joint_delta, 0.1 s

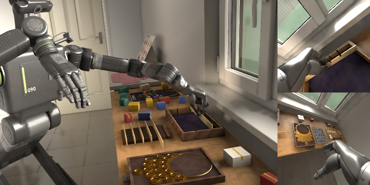R joints 103 40 -67 117 -112 101 -110, 486 -131 257, 0 0 -100, 100 0 0, 96, tips 15 -12 123, 21 106 124, 4 106 125, -13 107 122, -28 104 102. L joints 71 51 -62 86 30 -82 76, 630 404 53, 10 6 -99, -71 -69 -11, 0, tips 16 -41 124, 23 -55 126, 7 -55 125, -10 -43 56, -22 -42 51. Torso joints 190. Base. Camera 1087 -566 466, -60 75 -28, 79 61 -8

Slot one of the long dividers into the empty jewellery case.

L501500502497505499495500t502478490i498511496m499511494r500500500l500500500 B500500500
